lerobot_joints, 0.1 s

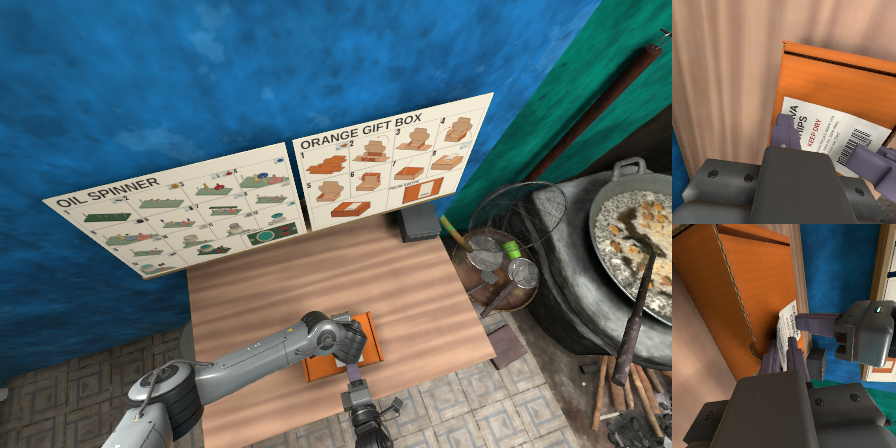R joints -21 8 -70 66 68 6 -61, 202 -48 936, 91 4 -42, 42 1 91, 12. L joints 30 9 -90 80 -39 -66 38, 296 -46 934, 26 0 -96, -96 -4 -26, 0. Torso joints 733. Base. Head -12 66. Camera 218 -12 1843, 40 -8 -91, -21 -98 0
{"right_j1.pos": -20.9, "right_j2.pos": 8.1, "right_j3.pos": -70.1, "right_j4.pos": 66.2, "right_j5.pos": 68.0, "right_j6.pos": 5.6, "right_j7.pos": -60.6, "right_grip.pos": 13, "left_j1.pos": 30.1, "left_j2.pos": 9.3, "left_j3.pos": -89.8, "left_j4.pos": 80.1, "left_j5.pos": -38.5, "left_j6.pos": -65.7, "left_j7.pos": 38.0, "left_grip.pos": 0, "t1.pos": 733.2, "forward.pos": 0.0, "left.pos": 0.0, "turn_left.pos": 0.0, "pan.pos": -12.0, "tilt.pos": 65.9}

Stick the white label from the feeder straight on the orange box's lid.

{"right_j1.pos": -22.7, "right_j2.pos": 9.1, "right_j3.pos": -70.8, "right_j4.pos": 67.7, "right_j5.pos": 68.9, "right_j6.pos": 6.0, "right_j7.pos": -61.1, "right_grip.pos": 14, "left_j1.pos": 30.3, "left_j2.pos": 9.0, "left_j3.pos": -91.0, "left_j4.pos": 79.1, "left_j5.pos": -37.1, "left_j6.pos": -64.8, "left_j7.pos": 37.8, "left_grip.pos": 0, "t1.pos": 732.1, "forward.pos": 0.1, "left.pos": 0.0, "turn_left.pos": 0.0, "pan.pos": -12.0, "tilt.pos": 65.9}
